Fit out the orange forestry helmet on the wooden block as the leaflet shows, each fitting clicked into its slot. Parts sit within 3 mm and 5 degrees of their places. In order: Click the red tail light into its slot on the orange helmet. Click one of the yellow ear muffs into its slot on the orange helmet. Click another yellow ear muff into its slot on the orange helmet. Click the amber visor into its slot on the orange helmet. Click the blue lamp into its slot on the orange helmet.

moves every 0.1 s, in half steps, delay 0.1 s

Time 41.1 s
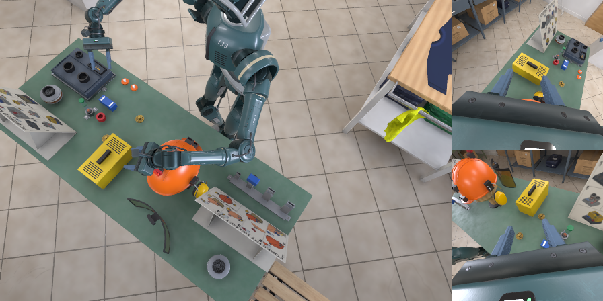C568 R369789457508560420400500491058e410754561 L420773345423561519524500597058e524775358

L504508480499492497500
L512518456500482494504
L520530433499474489500
L523536423499468489505
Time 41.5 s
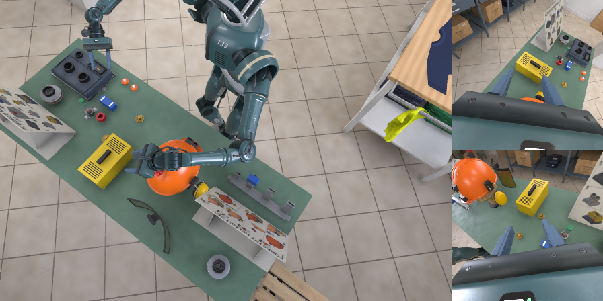C568 R369790457508560420400500491058e410754561 L421774341423562514518500598060e525775358

L526542416498464487500
L529546417501464485500
L531548420501464485500
L533550425502464486504
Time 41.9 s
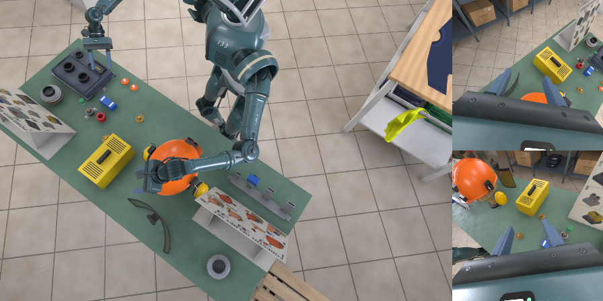C568 R369789457508560420400500491058e410754561 L426783323428570495493500600065e528774357

L532556435503466484500
L533564444505464485500
L528570459504464487500
L530576468504464489500
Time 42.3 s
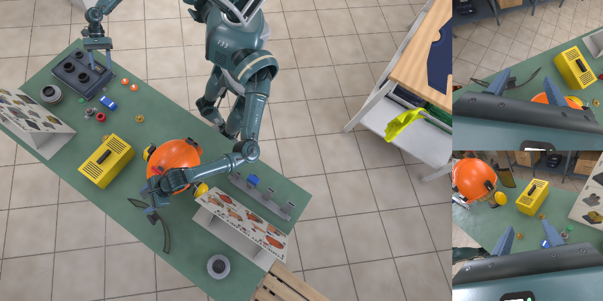C568 R369789457508560420400500491058e410754561 L433795309440577479467499594069e528774357

L525578483506466489500
L523578493505468491500
L516564501504474493500
L512546502504482495500
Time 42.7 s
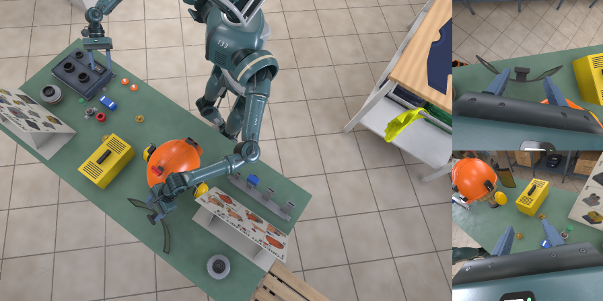C568 R369789457508560420400500491058e410754561 L439812304453582468444500583069e529778358

L506524502
L502508501500498500500
hold
hold
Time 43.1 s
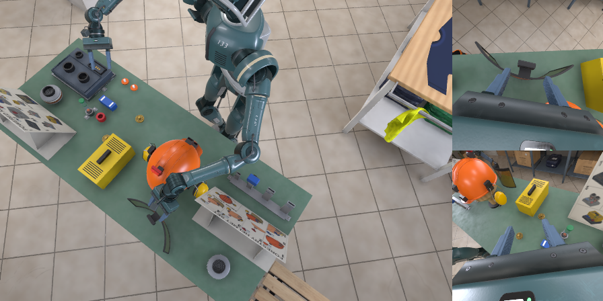C568 R369789457508560420400500491058e410754561 L441818304458584466437500578069e530780359

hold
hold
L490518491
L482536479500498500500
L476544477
